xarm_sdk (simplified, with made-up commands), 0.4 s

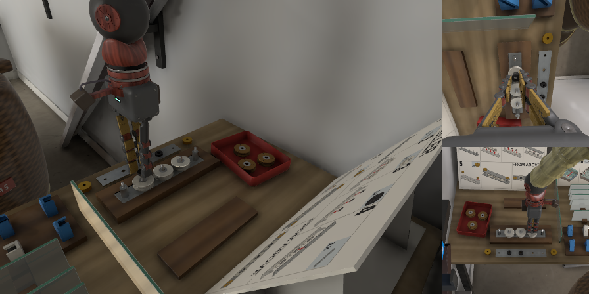R 478 137 73, 0 0 -100, -94 35 0, 17. Camera 790 -201 418, -32 76 -56, 91 42 5
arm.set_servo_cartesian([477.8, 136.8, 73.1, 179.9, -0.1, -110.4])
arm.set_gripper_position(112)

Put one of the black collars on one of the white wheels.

arm.set_servo_cartesian([477.5, 136.6, 62.4, 180.0, 0.0, -110.4])
arm.set_gripper_position(75)
